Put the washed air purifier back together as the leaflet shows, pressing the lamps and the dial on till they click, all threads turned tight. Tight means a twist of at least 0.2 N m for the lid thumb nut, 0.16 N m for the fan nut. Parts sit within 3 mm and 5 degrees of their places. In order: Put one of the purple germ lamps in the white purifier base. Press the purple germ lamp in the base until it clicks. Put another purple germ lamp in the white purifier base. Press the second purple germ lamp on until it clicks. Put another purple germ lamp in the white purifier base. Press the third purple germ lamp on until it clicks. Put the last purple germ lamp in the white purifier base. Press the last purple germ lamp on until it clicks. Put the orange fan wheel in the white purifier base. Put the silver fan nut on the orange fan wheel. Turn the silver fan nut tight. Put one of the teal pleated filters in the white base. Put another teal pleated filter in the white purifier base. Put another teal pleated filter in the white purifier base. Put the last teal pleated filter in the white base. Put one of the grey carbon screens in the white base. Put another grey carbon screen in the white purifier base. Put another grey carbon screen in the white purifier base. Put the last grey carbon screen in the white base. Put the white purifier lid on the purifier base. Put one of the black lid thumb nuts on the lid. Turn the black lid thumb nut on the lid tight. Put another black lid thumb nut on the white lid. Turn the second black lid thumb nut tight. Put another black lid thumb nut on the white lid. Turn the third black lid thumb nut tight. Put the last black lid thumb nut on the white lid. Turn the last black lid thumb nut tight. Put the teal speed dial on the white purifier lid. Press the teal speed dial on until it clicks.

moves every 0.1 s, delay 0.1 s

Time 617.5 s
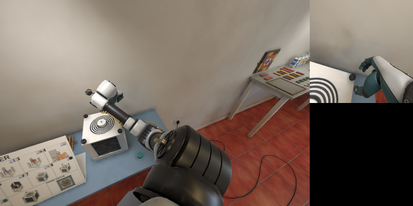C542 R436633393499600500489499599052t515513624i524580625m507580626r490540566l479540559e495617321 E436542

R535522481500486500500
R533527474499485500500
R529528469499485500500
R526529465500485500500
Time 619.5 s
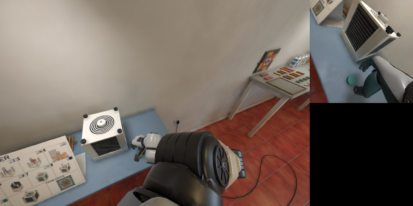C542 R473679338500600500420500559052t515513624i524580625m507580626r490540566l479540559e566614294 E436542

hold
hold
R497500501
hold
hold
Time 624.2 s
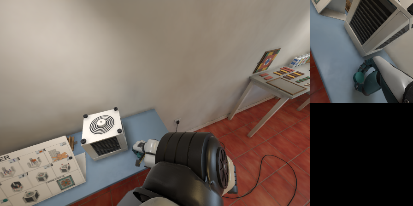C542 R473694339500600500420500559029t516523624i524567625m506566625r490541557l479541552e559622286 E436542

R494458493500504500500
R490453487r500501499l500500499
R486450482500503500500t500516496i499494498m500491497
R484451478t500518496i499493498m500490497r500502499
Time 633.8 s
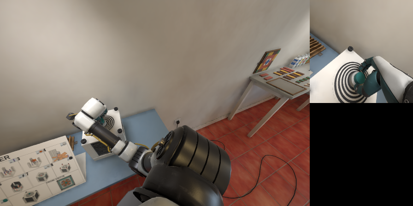C542 R418638364499600501456498590044t515517624i524576625m506576625r490539564l478539559e487627300 E436542

R499485503r500501502
R498485507
R496490511
R495496513
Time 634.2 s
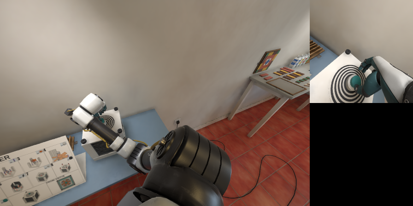C542 R417633367499600501456498590044t515517624i524576625m506576625r490540566l479539559e485625303 E436542

R495498512
R497498508
hold
hold
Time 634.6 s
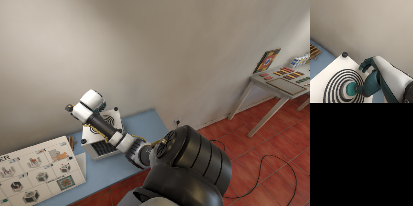C542 R415633372499600501456498590044t515517624i524576625m506576625r490540566l479539559e483623306 E436542

hold
hold
hold
R501500499
R502501498
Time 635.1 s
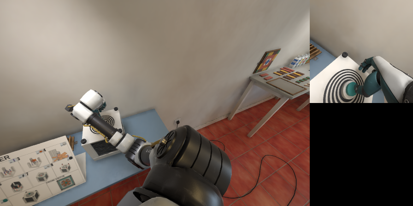C542 R415633372499600501456498590044t515517624i524576625m506576625r490540566l479539559e483623306 E436542

R502502498
R501503498
R501504499
R500506499
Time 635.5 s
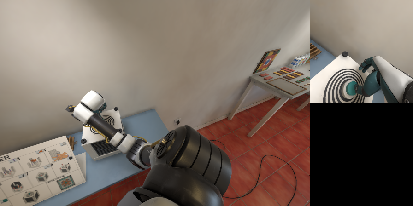C542 R415634372498600502456498590044t515517624i524576625m506576625r490540566l479539559e484623306 E436542

R500509499t500501501
R500511499
R500513499
R500515499
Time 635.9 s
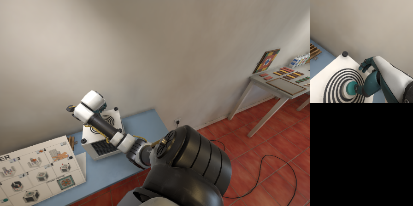C542 R415634372498600501456498590044t515517624i524576625m506576625r490540566l479539559e483623307 E436542

R500517499
R500518499
R500519499
hold
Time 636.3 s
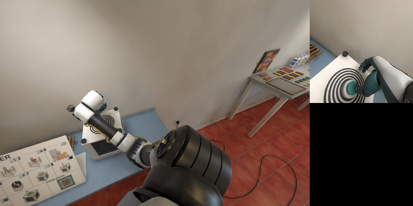C542 R415634373498600501456498590044t515518624i524576625m506576625r490540566l479539559e483623308 E436542

hold
R500513499t500489501i500510500m500510500
R500505498t501484501i500513500m500513500
R501491494t501481500
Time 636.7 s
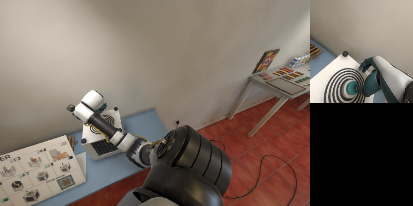C542 R415634373498600500456499590046t515517624i524579625m506578625r490540566l479539559e483623308 E436542

R503477485t500481499
R504465473t500495499
R506463462t500503500
R507464458t500505500
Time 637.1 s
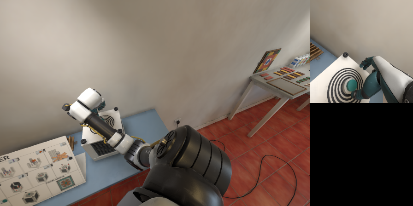C542 R416627366499600501456499590075t515499624i524589625m506589625r490540566l479539559e481623303 E436542

R506467459t500504500
R505469462
R505472467
R504479475
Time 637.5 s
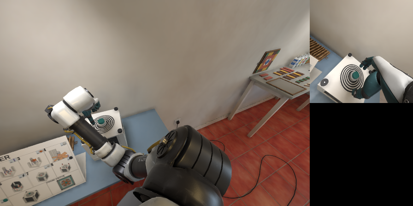C542 R419613350498600502456498590070t516504624i524589625m506589625r490540566l479539559e472623292 E436542

R503486483
R502492492
R501497497
hold
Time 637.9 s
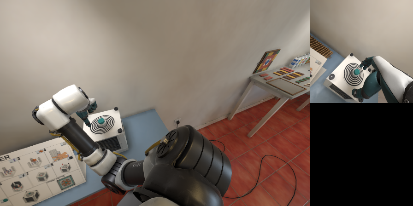C542 R420607342498600502456498590070t516504624i524589625m506589625r490540566l479539559e467621286 E436542

hold
hold
hold
hold
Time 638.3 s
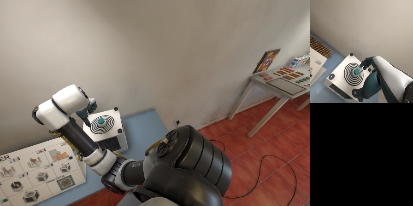C542 R420607342499600501456498590070t516504624i524589625m506589625r490540566l479539559e466621286 E436542

hold
hold
hold
hold
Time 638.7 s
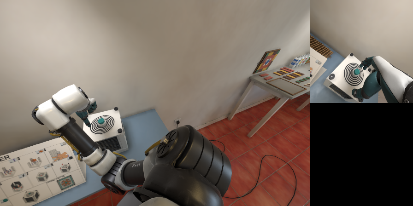C542 R420607342499600501456498590070t516504624i524589625m506589625r490540566l479539559e466621286 E436542

hold
hold
hold
hold
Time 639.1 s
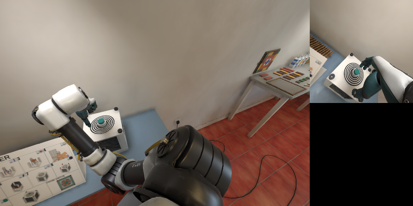C542 R420607342499600501456498590070t516504624i524589625m506589625r490540566l479539559e466621286 E436542

done
